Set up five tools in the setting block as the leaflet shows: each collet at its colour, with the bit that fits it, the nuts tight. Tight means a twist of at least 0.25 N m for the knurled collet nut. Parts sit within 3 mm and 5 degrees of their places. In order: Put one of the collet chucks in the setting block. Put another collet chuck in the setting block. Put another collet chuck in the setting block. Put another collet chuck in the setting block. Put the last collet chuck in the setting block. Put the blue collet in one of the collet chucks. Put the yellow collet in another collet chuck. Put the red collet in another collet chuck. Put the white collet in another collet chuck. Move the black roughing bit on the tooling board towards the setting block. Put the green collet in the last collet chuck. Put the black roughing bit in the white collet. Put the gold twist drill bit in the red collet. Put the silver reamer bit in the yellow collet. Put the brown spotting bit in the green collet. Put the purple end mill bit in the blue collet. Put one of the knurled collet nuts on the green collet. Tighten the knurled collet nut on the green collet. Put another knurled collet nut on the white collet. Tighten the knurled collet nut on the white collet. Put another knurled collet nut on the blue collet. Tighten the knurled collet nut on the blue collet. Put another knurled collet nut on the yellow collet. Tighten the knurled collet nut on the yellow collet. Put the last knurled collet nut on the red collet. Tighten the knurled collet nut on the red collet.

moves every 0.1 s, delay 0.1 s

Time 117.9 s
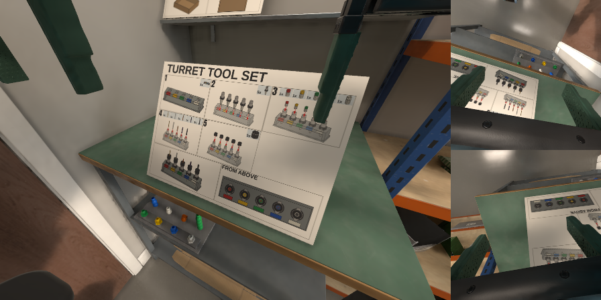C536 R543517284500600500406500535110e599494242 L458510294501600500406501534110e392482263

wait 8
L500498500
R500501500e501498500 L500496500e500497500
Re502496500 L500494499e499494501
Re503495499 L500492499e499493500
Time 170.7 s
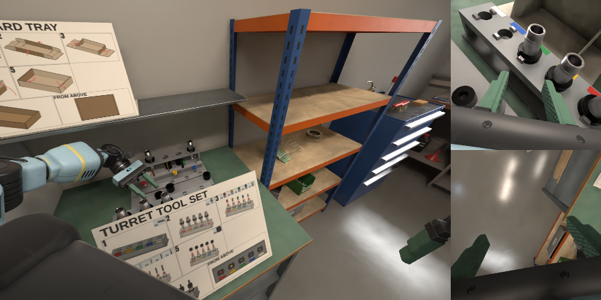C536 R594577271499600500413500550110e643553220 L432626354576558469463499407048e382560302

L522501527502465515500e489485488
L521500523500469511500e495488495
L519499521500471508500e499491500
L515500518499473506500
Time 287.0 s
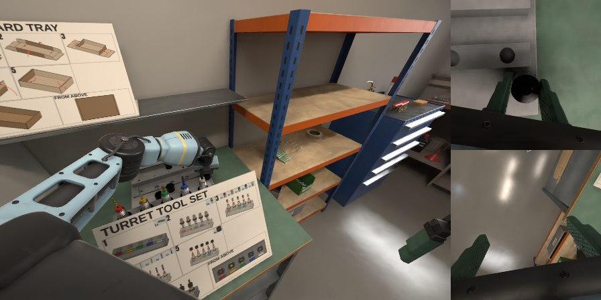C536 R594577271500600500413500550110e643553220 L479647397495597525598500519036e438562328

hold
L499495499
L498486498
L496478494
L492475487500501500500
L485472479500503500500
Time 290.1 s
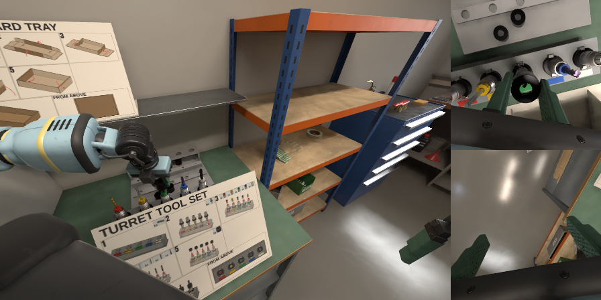C536 R594577271500600500413500550110e643553220 L448608345500597526600500500036e379541299

L500519499
L500514500
L500511500
L500509500
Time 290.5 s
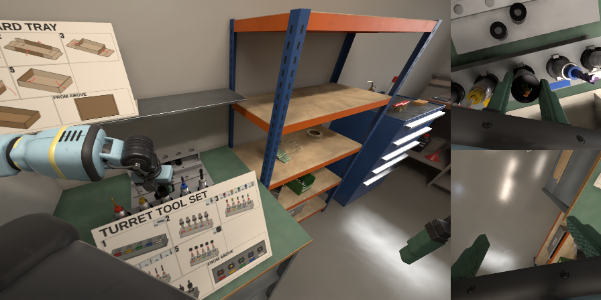C536 R594577271500600500413500550110e643553220 L448614345500597526600500500036e380542300

L500505500
hold
hold
L500501500500500500513
L500500501
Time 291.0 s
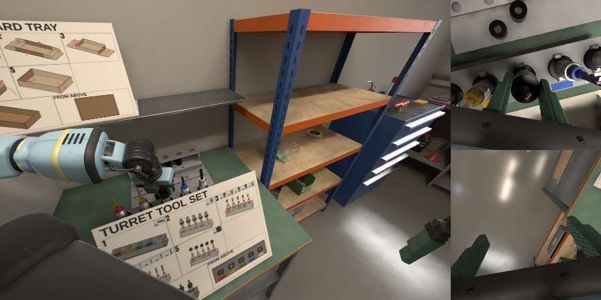C536 R594577271500600500413500550110e643553220 L448616345500597526600500500036e380543301

hold
hold
L500493499
L500480499
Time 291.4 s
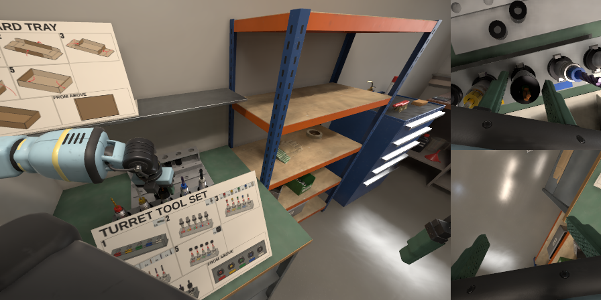C536 R594577271499600500413500550110e643553220 L448616345500597526600500500049e380543300

L500473500499494500500
L500477500497484500500
L500485499496473499500e509488508
L499491500495463498500
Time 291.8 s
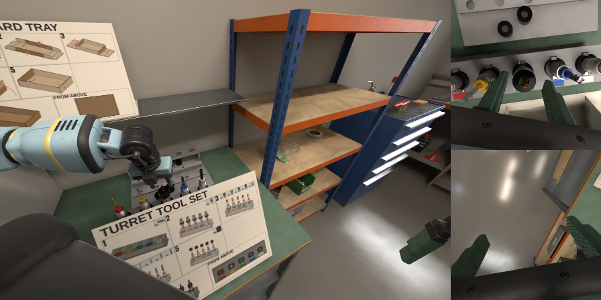C536 R594577271500600500413500550110e643553220 L448606345496597523599500517049e380541301

L499495500494459497500
L500499498493458497500
L500499499494457496500
L500500499496457495500e503498503
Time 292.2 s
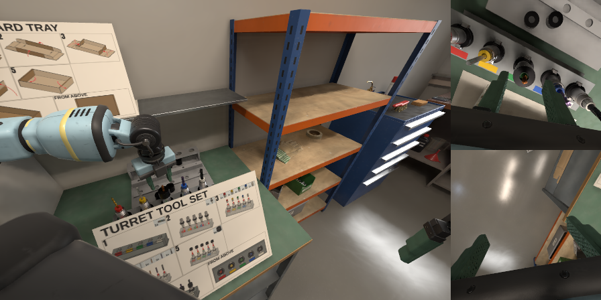C536 R594578271499600500413500550110e643553220 L448604345490599510570500571049e385538305

L500502499497458494500
L501502499498458494500
L501506500499462494500
L501513501499470495500
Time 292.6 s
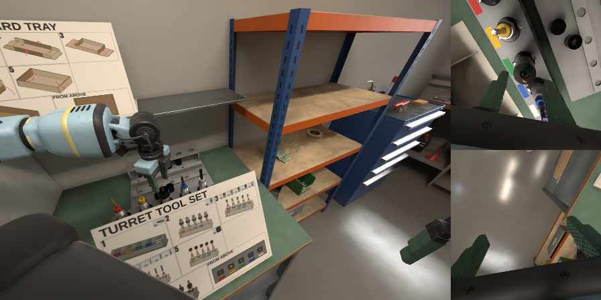C536 R594577271500600500413500550110e643553220 L448604344496600501514499599049e384538305

L500513500499480497500
L500506500
hold
hold
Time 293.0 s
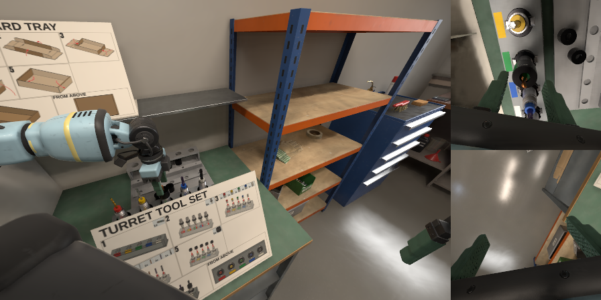C536 R594577271500600500413500550110e643553220 L448609344500600500490500599049e383540304

L499507499500500500500
L499514499e500501500
L499516499e501501501
L500515500
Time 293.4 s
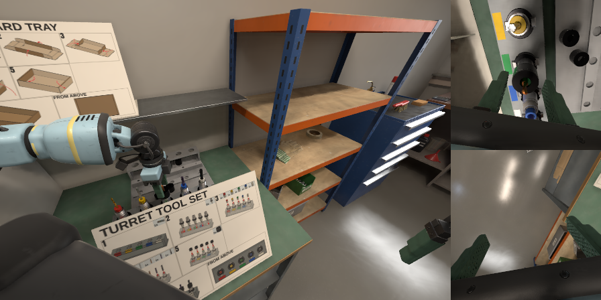C536 R594577271500600500413500550110e643553220 L448613344500600500490500599049e384541304

L500512499
L501505500501500500460
L500501500501500500460
L500500500500500500460
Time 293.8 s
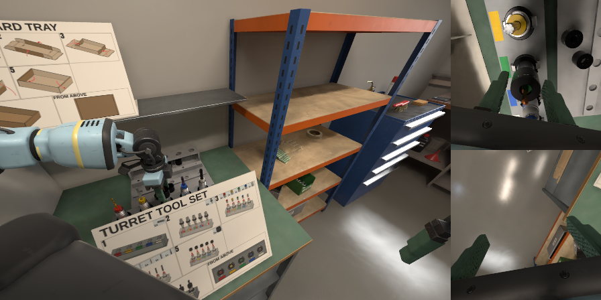C536 R594577271500600500413500550110e643553220 L448617344500600500490500599040e384542305

L500500500500500500490
L500500500500500500490
L500501500500500500490
L500501500500504500500
L500502500500524500500
L500502500500546500500
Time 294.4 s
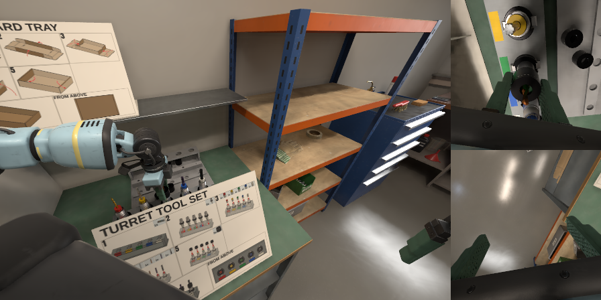C536 R594577271500600500413500550110e643553220 L448617344500600500492500600037e384542305

L500502500500556500500e500499500
L500502500500558500500
L500502500500558500500
L500502500500558500500e500500500
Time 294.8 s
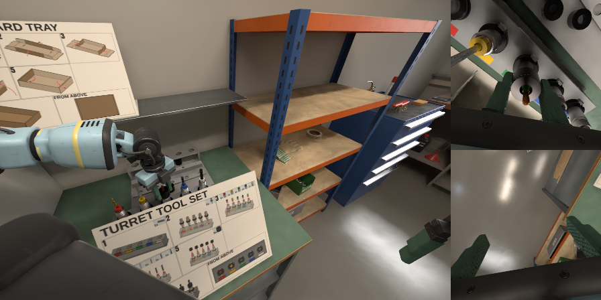C536 R594577271499600500413500550110e643553220 L448617344500600500563500578037e384542305

L500502500500558500500
L500502501500558500500
L500502501500558500500e501499501
L500502501500558500500
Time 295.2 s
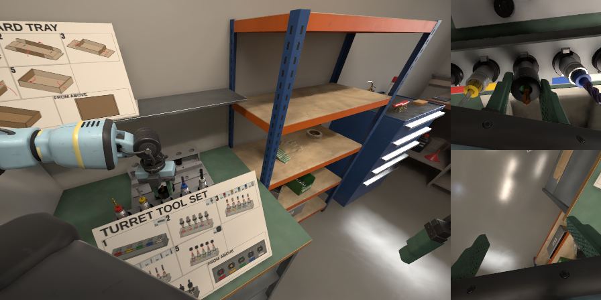C536 R594577271500600500413500550110e643553220 L448617344500600500600500502037e384542305

L500502501500559500500
L500502500500559500500
L500502500500558500500e500498500
L500502501500558500500
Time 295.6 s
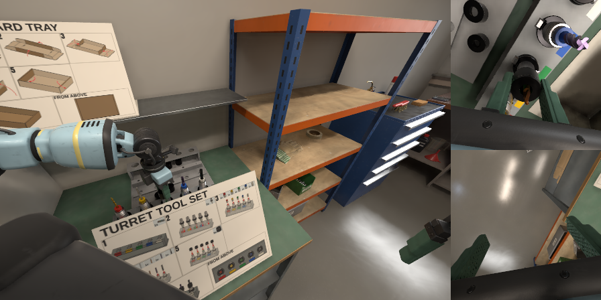C536 R594577271499600500413500550110e643553220 L448617344500600500565500424037e384543305

L500502501500558500500
L500502500500558500500e500500500
L500502500500558500500
L500502500500558499500
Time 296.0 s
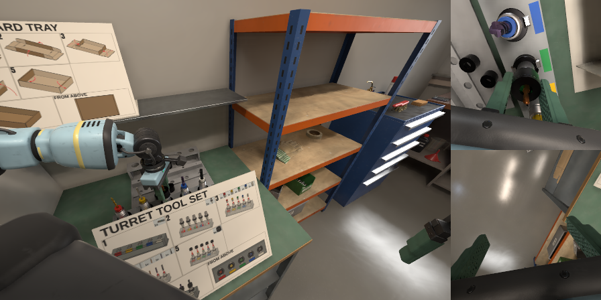C536 R594577271500600500413500550110e643553220 L448617344500600500484500401037e384542305

L500502500500558499500e500499500
L500502500500559500500
L500502500500559500500
L500502500500558499500
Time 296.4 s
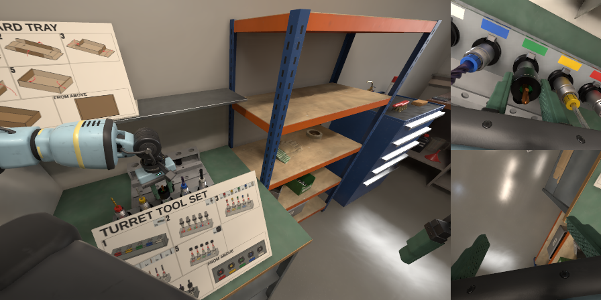C536 R594577271499600500413500550110e643553220 L448617344500600500414500449037e384542305

L500502500500558499500e500499500
L500502500500558500500
L500502500500558500500
L500502500500554499500
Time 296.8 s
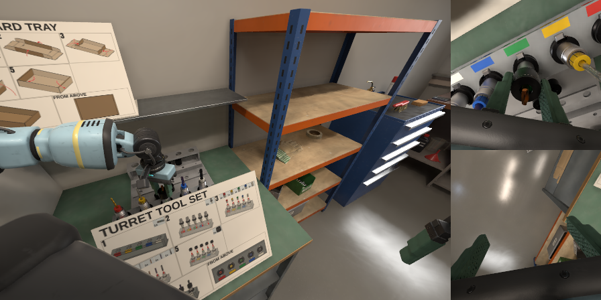C536 R594577271499600500413500550110e643553220 L448617344499600500406499533037e384542305

L500502500500534499500
Le501497500
L500502500500502500500
hold
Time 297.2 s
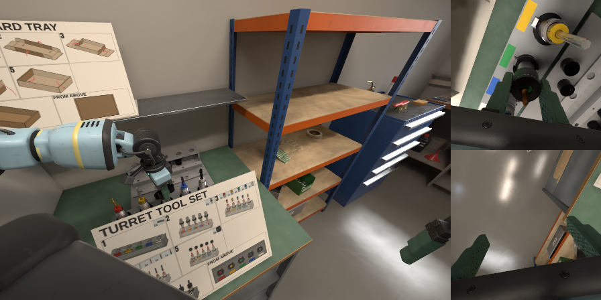C536 R594577271500600500413500550110e643553220 L448617344500600500434500575037e384542305

L500502500500500500510
hold
hold
hold
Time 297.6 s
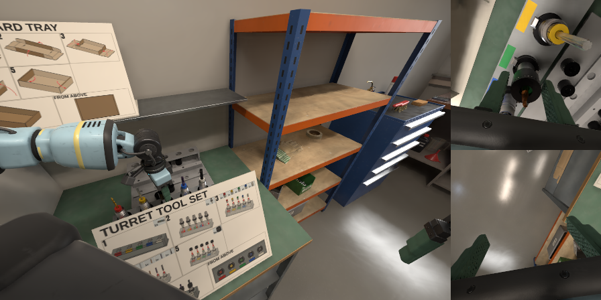C536 R594577271499600500413500550110e643553220 L448618344500600500434500575047e384542305

L500499500500496500500
L500499500500476500500
L500500500500454500500
L500500500500444500500
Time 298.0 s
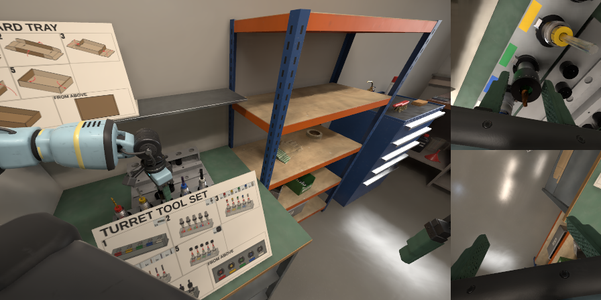C536 R594577271500600500413500550110e643553220 L448617344500600500418500557047e384542305

L500500500500442500500e500499500
L500500500500442500500
L500500500500442500500
L499501500500442500500e500499500
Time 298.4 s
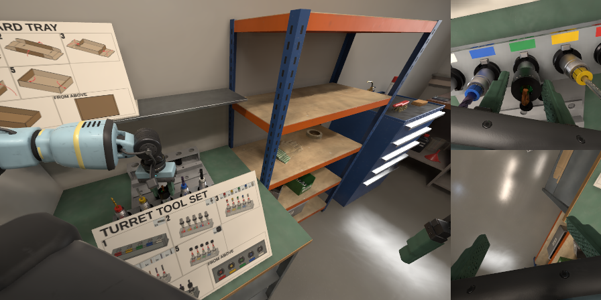C536 R594577271500600500413500550110e643553220 L448617344500600500401500484047e384542305

L500500500500442500500
L500500500500442499500
L500500500500442500500
L500500500500442500500e500498500
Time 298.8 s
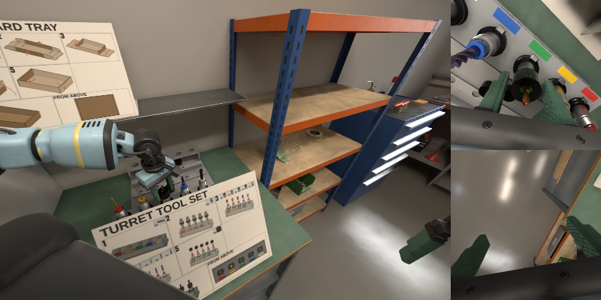C536 R594577271500600500413500550110e643553220 L448617344500600500450500414047e384542305

L500500500500442500500
L500500500500443500500
L500500500500442500500e500499500
L500500500500442500500
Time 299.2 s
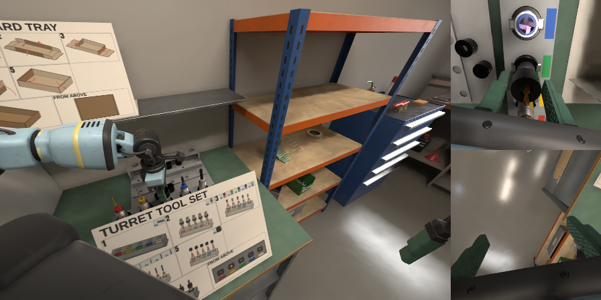C536 R594577271500600500413500550110e643553220 L448617344500600500534500406047e384542305

L500500500500442500500
L500501500500442500500
L500500500500442500500e500498500
L500500500500442500500
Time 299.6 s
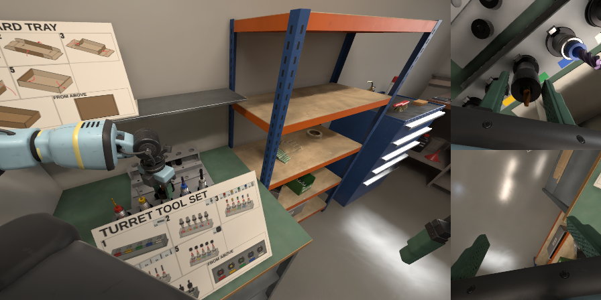C536 R594577271500600500413500550110e643553220 L448617344500600500594500466047e384543305

L500500500500442500500
L500500500500442500500e502499501
L500500500500442500500
L500500500500442500500
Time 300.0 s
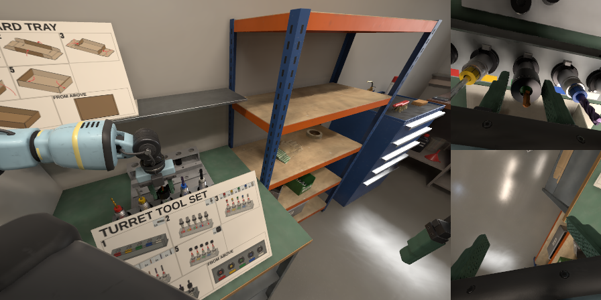C536 R594577271500600500413500550110e643553220 L448617344500600500586500551047e384542305

L500501500499446500460
L500500500500467500460
L500500500500488500460
hold
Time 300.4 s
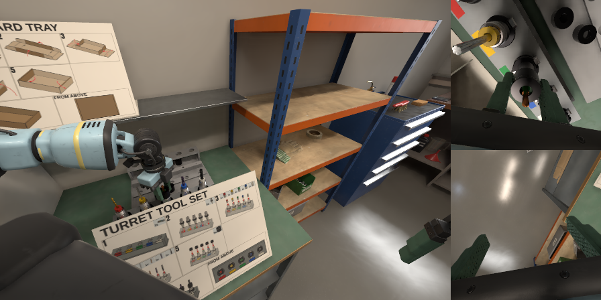C536 R594577271499600500413500550110e643553220 L448617344500600500531500595036e384543305

L500500500500504500500e500496500
L500500500500525500500e500496500
L500500500500547500500
L500500500500556500500
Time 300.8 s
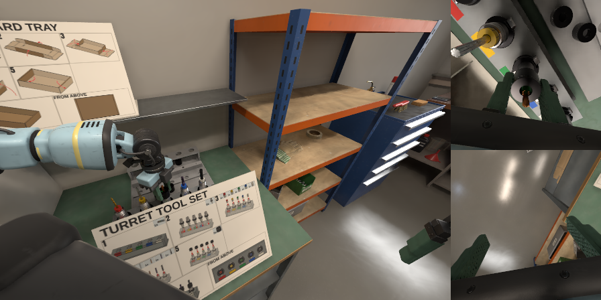C536 R594577271499600500413500550110e643553220 L448617344500600500552500585036e384542305

L500500500500558500500
L500500500500559500500e500498500
L500500500500559500500
L500500500500558500500
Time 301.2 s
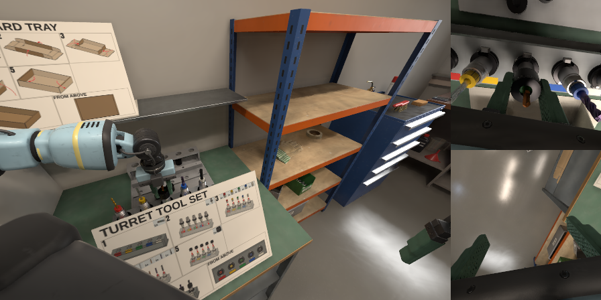C536 R594577271500600500413500550110e643553220 L448617344500600500597500525036e384542305

L500500500500558500500e500499500
L500500500501558500500
L500500500501558500500
L500500500500559500500e500499500
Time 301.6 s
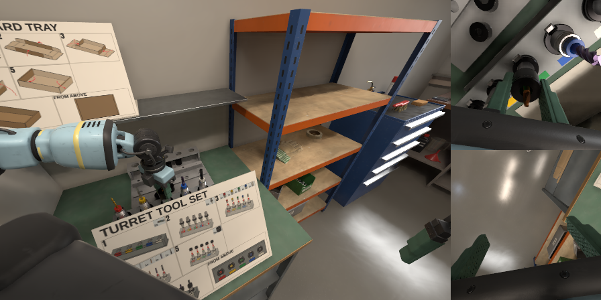C536 R594577271500600500413500550110e643553220 L448617344500600500581500441036e384542305

L500500500500559500500
L500500500500558500500
L500500500500558499500e500499500
L500500500500558499500
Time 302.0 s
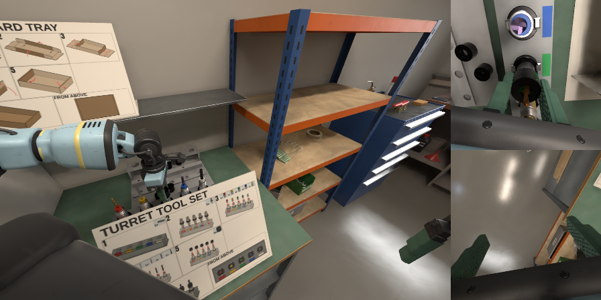C536 R594577271499600500413500550110e643553220 L448618344500600500495500400036e384542305

L500500500500559500500
L500500501500559500500e500499500
L500500501500558499500
L500500501500558499500
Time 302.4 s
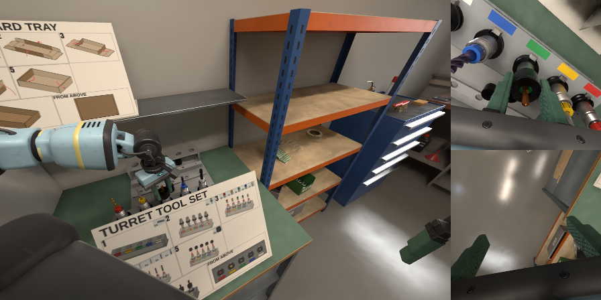C536 R594577271500600500413500550110e643553220 L448617344499600500426499433036e384542305

L500500500500558499500e499499499
L501500500500559500500
L501501500501559500500
L501500500500558499500e500499500
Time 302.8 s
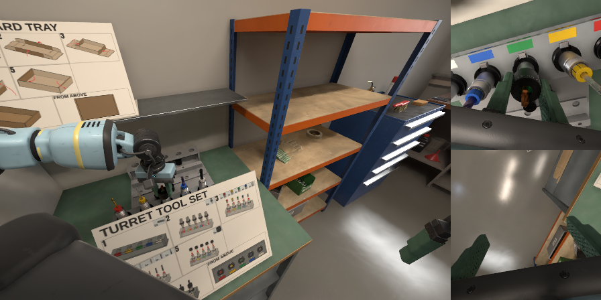C536 R594577271500600500413500550110e643553220 L448617344500600500401500514036e384542305

L500500501500554499500
L501500501500534500500
L501500500500512500500
hold
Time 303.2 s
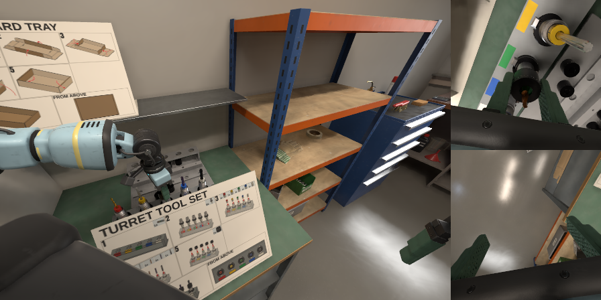C536 R594577271500600500413500550110e643553220 L448617344500600500435500576036e384542305

hold
L500500501500500499511
hold
hold
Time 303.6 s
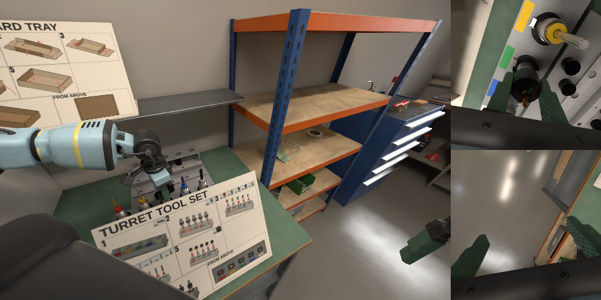C536 R594577271500600500413500550110e643553220 L448617344500600500437500577040e384542305

hold
L500500499500496500500
L500500499500476500500
L500500500499454500500
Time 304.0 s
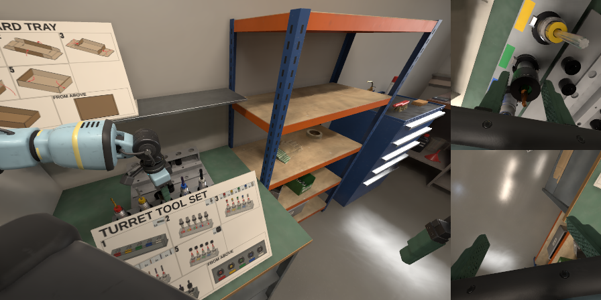C536 R594577271500600500413500550110e643553220 L448617344500600500431500573047e384542305

L500501500499444500500e502498501
L500501500500443500500
L500499500500443500500
L500501499499443500500
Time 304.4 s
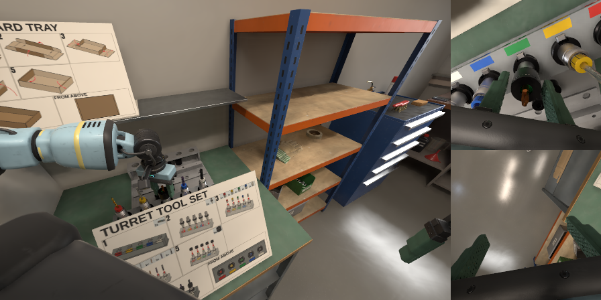C536 R594577271500600500413500550110e643553220 L448618345500600500400500509047e384542305

L500500501500442500500e501498501
L500500501500442500500
L500499500500443500500
L500499499500443500500
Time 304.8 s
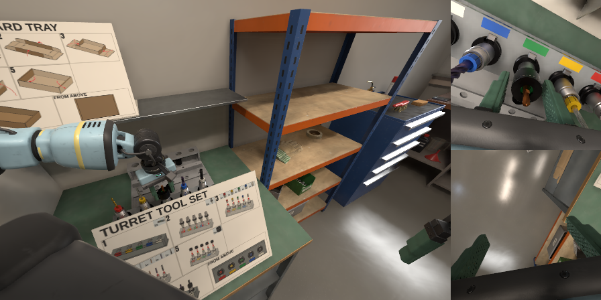C536 R594577271499600500413500550110e643553220 L448618344500600500429500430047e384542305

L500501499500443500500e500499500
L500500500500443500500
L500499501500442500500
L500500500500442500500e500499500
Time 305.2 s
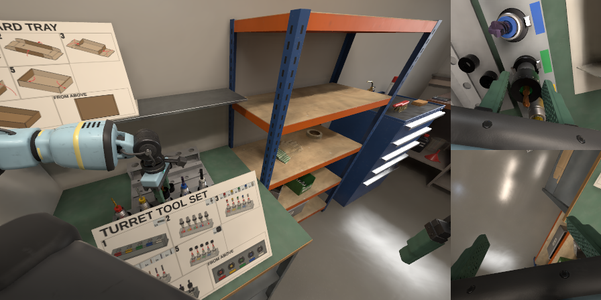C536 R594577271500600500413500550110e643553220 L448617344500600500507500400047e384542305

L500501500500443500500
L500500500500443500500
L500500500500443500500e500499500
L500500500500443500500
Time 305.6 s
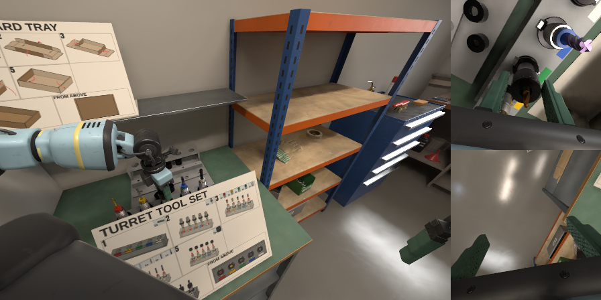C536 R594577271500600500413500550110e643553220 L448618344500600500581500441047e384543305

L500500500500442500500
L500500500500442500500e500499500
L500500500500443500500
L500500500500443500500
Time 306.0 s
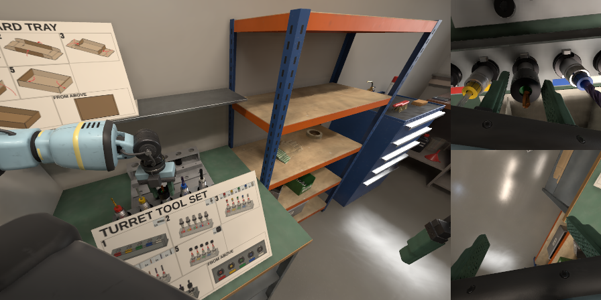C536 R594577271500600500413500550110e643553220 L448618344500600500597500524047e384542305

L500500500499443500500e500499500
L500500500500443500500
L500500500500442500500
L500501500499446500460
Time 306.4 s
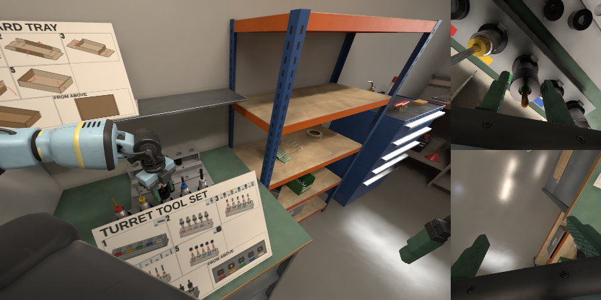C536 R594577271500600500413500550110e643553220 L448618344500600500544500590047e384542305

L500499501500467500460e500498500
L500500500500489500460
L500500500500498500490
L500500500500504500490
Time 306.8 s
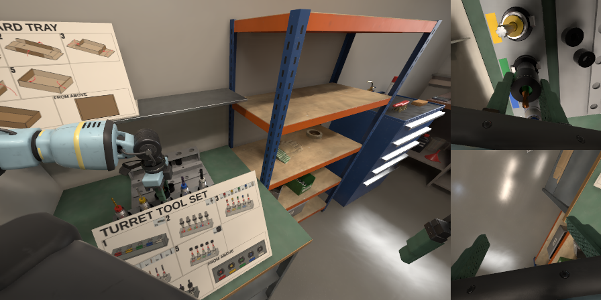C536 R594577271499600500413500550110e643553220 L448618344500600500494500600036e384542305

L500500500500524500490
L500500500500546500500
L500500500500556500500e500498500
L500500500500557500500
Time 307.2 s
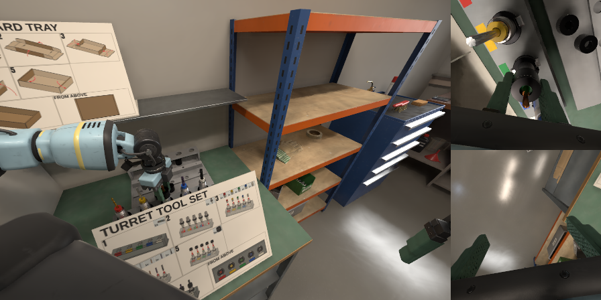C536 R594577271500600500413500550110e643553220 L448618344500600500529500596036e384543305

L500500500500557500500
L500500500500558500500
L500500500500558500500e500498500
L500500500500557500500
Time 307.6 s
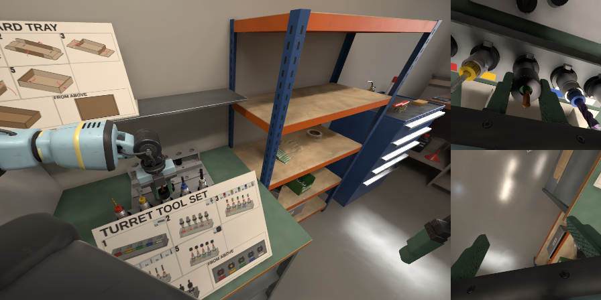C536 R594577271500600500413500550110e643553220 L448618344500600500592500539036e384543305

L501500500500557500500
L501500500500558500500e500499500
L500500500500558499500
L501500500500557499500
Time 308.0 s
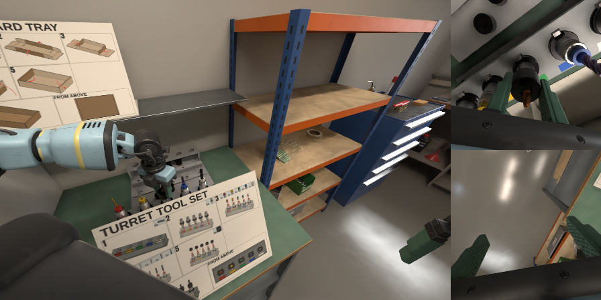C536 R594577271500600500413500550110e643553220 L448618344500600500589500455036e384542305

L501500500500557500500e500499500
L501500500500558500500
L501500500500558499500
L501500500500558499500e500499500
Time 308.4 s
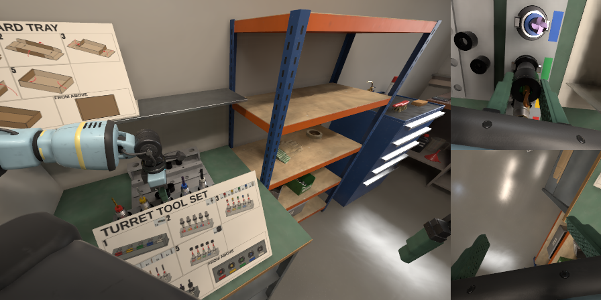C536 R594577271500600500413500550110e643553220 L448618344499600500513500401036e384543305

L501500500500557500500
L501500500500557500500
L501500500500558499500
L500500500500558499500e499498499
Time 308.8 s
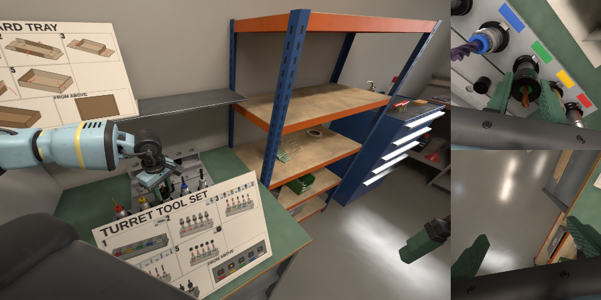C536 R594577271500600500413500550110e643553220 L448618344499600500432500426036e384543305

L501500500500557500500
L501500500500557500500
L500500500500558499500
L500500500500558499500e501498500
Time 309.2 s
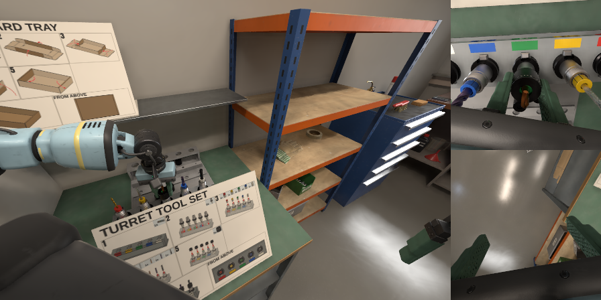C536 R594577271500600500413500550110e643553220 L448618344499600500400499493036e384542305

L501500500500557500500
L501500500500553500500
L500500500500533500500
L500500500500512500500
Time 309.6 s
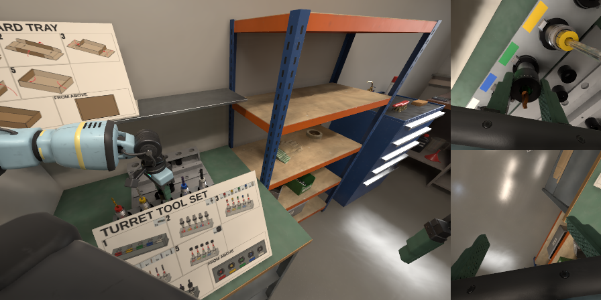C536 R594577271500600500413500550110e643553220 L448618344500600500433500574036e384542305

hold
hold
L500500500500500500511
hold
